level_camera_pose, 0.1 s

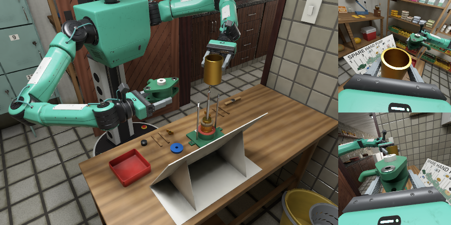R -40 446 718, 83 -1 55, 55 1 -83, 76. L 162 400 858, -44 35 -83, -88 1 47, 71. Base. Camera 768, -2 59 81, 100 3 0
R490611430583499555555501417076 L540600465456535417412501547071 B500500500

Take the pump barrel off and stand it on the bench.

R490611430583499555555502417060 L549599470459534415410500544060
